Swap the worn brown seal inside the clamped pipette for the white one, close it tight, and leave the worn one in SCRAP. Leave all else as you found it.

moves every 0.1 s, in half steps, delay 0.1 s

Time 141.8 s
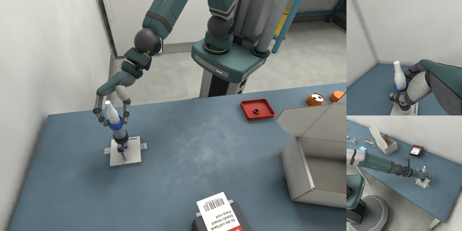C551 R460602330510568427401502489034t515521624i521570625m504571625e530523433

R500498500504498501500t501511498i500494499
R499496498519490505500t500504500i500498500m500499500
R499494494537478507500t500499500i500501500m500501500
R498492489554462513500t500497500i500504500m500504500
R501492486565444521500t500495500i500505500m500506500
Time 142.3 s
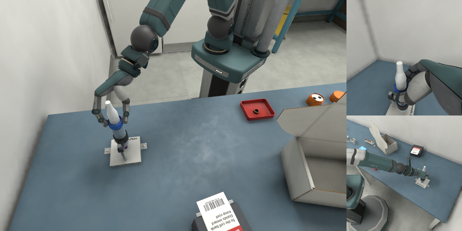C551 R459602330513577438402502482036t515520625i522571626m504571625e530523432

R504494484566426532500m500504500
R506498485561414539500t500498500i500503500
R509500488553408545500i500502500
R514500493543404553500m500501501
R517502498533404561500
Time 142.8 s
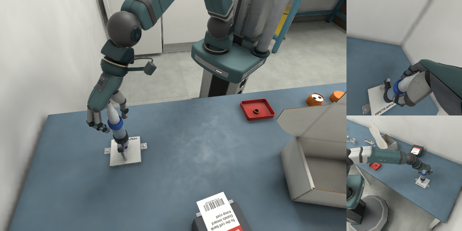C551 R460602329505600498435502424046t515516625i522576626m504576625e525529424

R516504502523410567500
R514506503512420571500t500501500
R513506505504434571500t500506500i500495500m500494500
R511506507498452561500
R507506506496470544500t500505500i500494500m500494500
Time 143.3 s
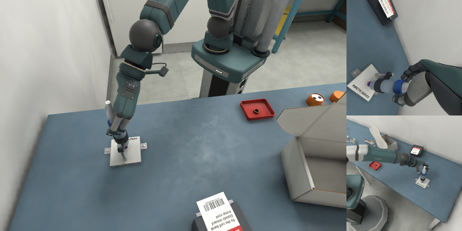C551 R461602329443582497507502400044t515517625i522576626m504576626e531525428

R500502500500494508500t500501500i500499500m500499500
R495496497504518472500t500509498i499495499m501497499
R491494494505540446500t501521495i499488497m501494498
R489492493499556434500t502528492i499483495m500491497
R487492493490574430500t502525493i499485496m500493497
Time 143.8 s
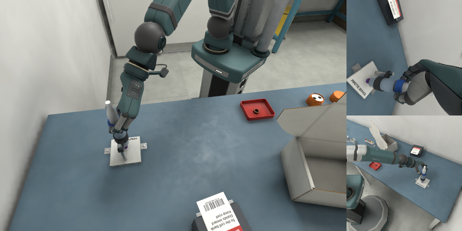C551 R461602330445584499505502400034t515522624i521571625m504571625e531525428

R484494496482588430500i499485496m500492498
R485494501472594436500t502522495i499487497m500493499
R486496505464596444500t502520495i500488497m500494499
R489498510452596450500t502517496i500491498m501495499
R493500513442592458500t502513497i500493498m501497499
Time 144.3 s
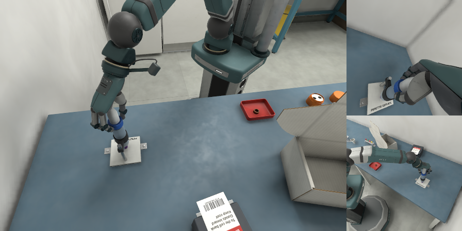C551 R460602329506600497433502425032t515522624i521569625m503570625e525529424

R497502514436580466500t501509498i499495499m501498500
R499504514434566474500t501508498i499496499m500498500
R501504513441548482500t502508499
R502502511457530490500t502507499i500496499m500498500
R500500502492506498500t500503500i500498500m500499500
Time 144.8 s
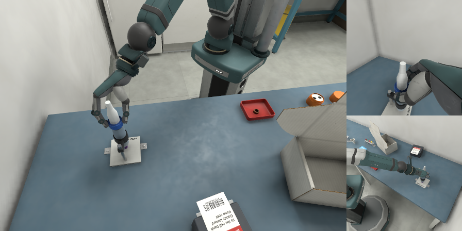C551 R460602330513576437402502482034t515521624i521570626m504571625e530523433

R499496496526484504500t500499500i500501500m500501500
R498494489553462512500t500497500i500503500m500503500
R499494485565444521500t500496500i500505500m500505500
R504496484564428532500t500496500i500506500m500505500
R508496485561414539500t500498500i500504500
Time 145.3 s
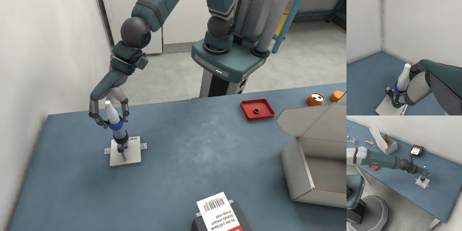C551 R459601330517591461407501463041t515518625i521574626m504574625e527525429

R511498490553406545500
R512500493543404553500
R515502497531404561500
R516504500523410567500
R516506504512420571500
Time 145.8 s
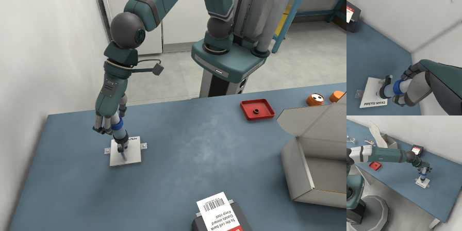C551 R460602329481598508466501406046t515516625i521578626m504577625e526529424

R513508507504434571500t501506500i500494500m500495500
R510506509498452561500
R507504506496470544500t500506500i500494500
R500502500500494508500t500503499m501500500
R495496495504518472500t501514497i499491498m500497499
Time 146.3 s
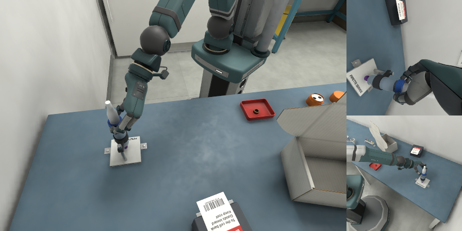C551 R462602330433573490517502401037t515520625i521573626m504573625e533523430

R489494493505540446500t502526493i499483495m500492498
R487492493499556434500t503531490i499481494m500491497
R485492492490574428500t502528491i499483495m500493498
R484494496482588430500t502527492i499483495m500493498
R484494500472594436500t502525493i499485496m501494499
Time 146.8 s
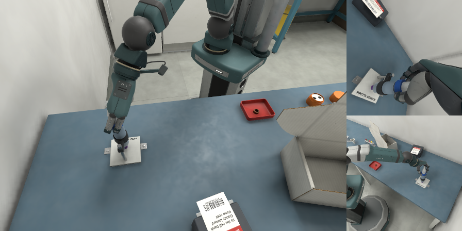C551 R461602329469595508480501402032t515523624i521570625m504570624e528528425

R485496505462598442500t501521495i499487497m501495500
R488498509452598450500t501517496i499490498m501496500
R491500512443592456500t500514497i499492498m500497500
R494502515436580464500t500511498i499495499m500498500
R498502516434566474500t500505499i500498499m500500501
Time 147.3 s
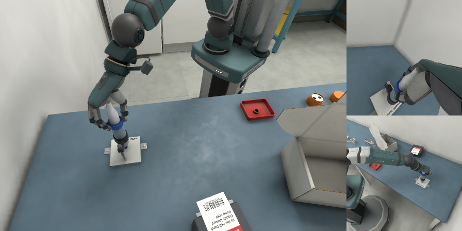C551 R460602329517595473412501452033t515522624i521569626m504571625e526527427

R501504515441548482500
R499504512455530489500t501504499i500498499m500499499
R499500504492506498500t501502500i500499500m500499499
R499496496527484506500t500499500i499500500m500500499
R498494489552462514500t500497500i500502500m500503500
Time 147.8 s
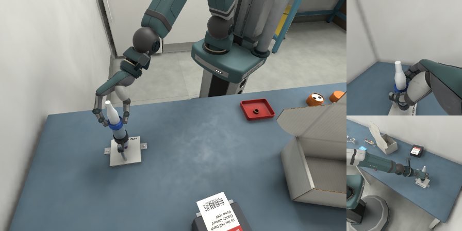C551 R460602330511572432401502486036t515521624i522571625m504572625e530523433

R499494485565444521500t500496500i500505500m500505500
R504496484567426530500t500495500i500507500
R505496487561414539500t500498500i500505500
R509498490551408547500i500502500
R512500493543404553500
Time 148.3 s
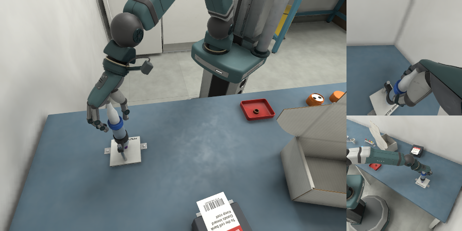C551 R460602329514597482418501443046t515516625i521577625m504576625e525528425

R517502496533404559500
R516504500523410567500
R515506506512420571500
R513506507504434571500t500506500i500495500m500495500
R511506507498452561500
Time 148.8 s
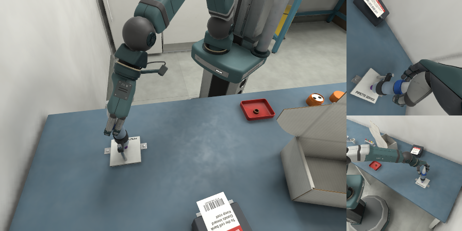C551 R461602329455589503496501400046t515516624i521578625m504577625e529526426

R507506506495468546500t500505500i500495500
R503504503498484526500t500501500i500499500m500501500
Rt501509498i500495499m500498499
Rt502522494i499487496m500494498
Rt502528491i499483495m500491497
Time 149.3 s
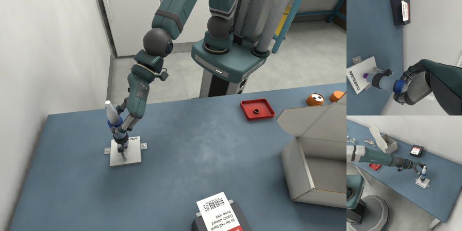C551 R462602330428568486521503402036t515521624i521572625m504573625e533523431

R499500498501502496500t502531490i499481495m500491498
R497498497502510482500t502529491i500482495
R495496495504522464500t502528491i500483495
R490494491503540445500t502525492i499486496m500494498
R488492491500558432500t501521494i499489497m500495498
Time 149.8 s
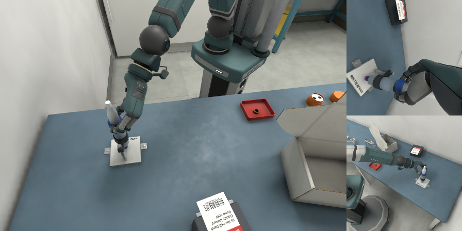C551 R461602330436577493514503401032t515523624i522570625m504571624e532524429

R485492492490574428500t501517496i499491498m500497499
R484494496482588428500t501516496i500492498
R484496500472596434500t501515496
R485498503462598442500t501515497
R488498507452596452500t502516496
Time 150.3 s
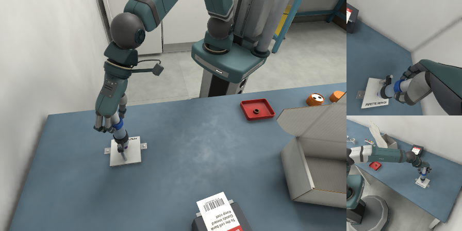C551 R460602329496600505448502415033t515523624i522570625m504571624e525529423

R491498512442592458500t502520495i499490497m501496499
R494502515436580464500t503521495
R496504516433566472500t503524494i499487497m501493499
R499504514441548482500t503521495i499489498m500494500
R500502510457530490500t502517496i499491498m500495500
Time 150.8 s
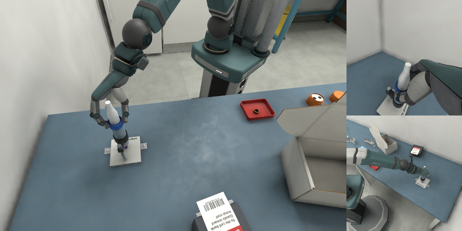C551 R460602330515583446403502475033t514522624i522569625m504571624e529524431

R500500502492506498500t501506499i500497499m500498500
R499496496526484504500t500499499i500501499m500501499
R498494489552462514500t500497500i500503500m500503500
R499494485565444521500t500497500i500504500m500505500
R504494484567428530500m500503500
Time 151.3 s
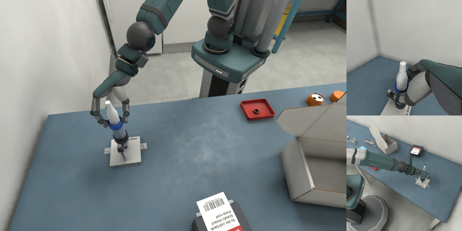C551 R459602330515584448404501473037t515519624i522571625m504572624e529524431

R508496485561414539500m500501500
R511498488551408547500t500498500i500501500
R512500493543404553500i500502500m500501501
R515502497533404561500i499502500m500502501
R516504500523408567500i499502500
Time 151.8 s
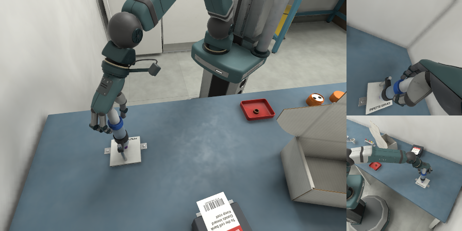C551 R460602329494600505450501413043t514517624i522575625m504575624e525529423

R516506504512420571500t501500500
R513508507504434569500t501506500i500496500m500496500
R510506509498452559500
R507504506496470544500i500496500m500496500
R500502500498494508500t499500500i500501500m500501500
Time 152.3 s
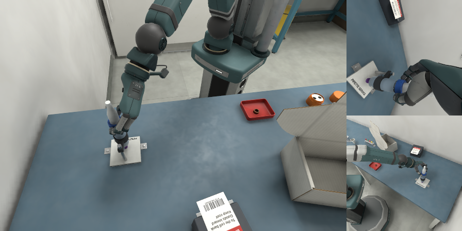C551 R461602330436576492514502401039t515520624i521573625m504574625e532524429

R495496495504518472500t500509498i500496499m500498499
R491494494505540446500t501522494i500487497m500494498
R489492493499556434500t503533489i499480495m500490497
R487492493490574430500
R485494494482588430500t503532489i499481494m500490498
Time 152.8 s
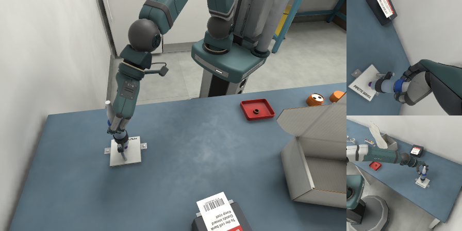C551 R461602329457590504494502400033t515523624i521570625m504571624e529526426

R484494498472594436500t503531490i500482494m501492498
R487496503464596442500t503527492i500484496m501493499
R489498510452596450500t503523494i499488497m501495500
R491500512443592456500t503519495i499491498m500497500
R495502513435580464500t502515497i499494498m500498500
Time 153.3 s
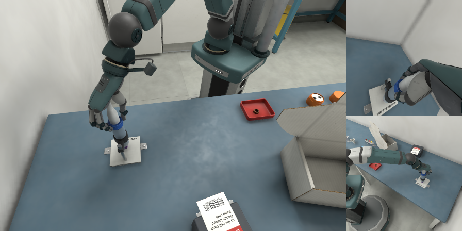C551 R460602329513598486422501438032t514522624i522569625m504570624e525528425

R497504514433566472500t502511498i499495499m500498500
R499504514441548482500t502510498i499497499m500499500
R500502510457530490500t502507499
R499498504490506498500t500503500i500499500m500499500
R499496496526484504500t500499500i501500500m500501500
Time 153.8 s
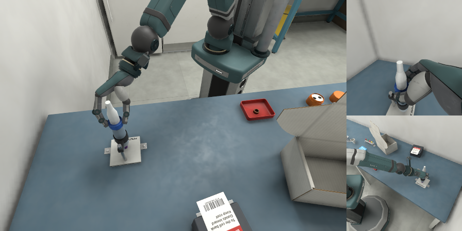C551 R460602330511572431401502486035t515521624i521571625m504571625e530523433

R498494489552462514500t500498500i500502500m500503500
R499494485565444521500t500496500i500505500m500505500
R504496484567428530500t500495499i500505500
R508498485561414539500t500497500i500504500
R511498490553406547500t500499500m500502501
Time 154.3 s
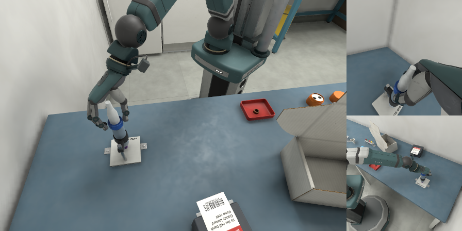C551 R460602329516595475413501450044t515517624i521575625m504576625e526527427

R512500493543404553500t500501500
R515502497531406559500
R516502500523410567500
R516504504512420571500
R513508507504434571500t500505500i500495500m500495500
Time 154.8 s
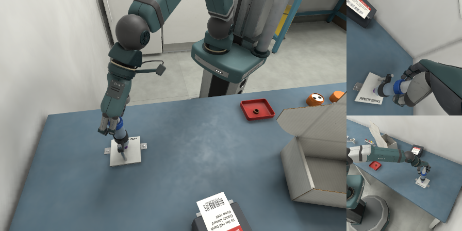C551 R461602329468594507482501402046t515516624i521577625m504577626e528528425

R508508508498452561500
R507506506496470544500t500505500i500495500m500494500
R502502500499492512500t500504500i500495500m500494500
R497498497504510482500t500499500i500495500m500494500
R493496494506528458500t501506499i500496499m500498499
